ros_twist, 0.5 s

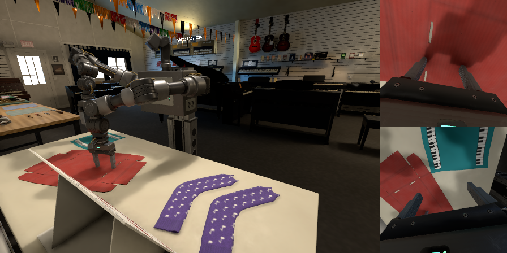R 420 -280 982, 0 0 -100, -100 -5 0, 110. L 553 -15 815, 0 0 -100, 30 -95 0, 80. Base. Camera 1000 745 1254, -82 -49 -30, -51 86 -2

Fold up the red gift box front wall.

right_twist: {linear: {x: 0.000, y: 0.000, z: 0.000}, angular: {x: 0.00, y: 0.00, z: 0.00}}
right_gripper: {position: 0.110}
left_twist: {linear: {x: -0.014, y: 0.054, z: 0.000}, angular: {x: 0.00, y: 0.00, z: 0.00}}
left_gripper: {position: 0.080}
cmd_vel: {linear: {x: 0.000, y: 0.000}, angular: {z: 0.000}}
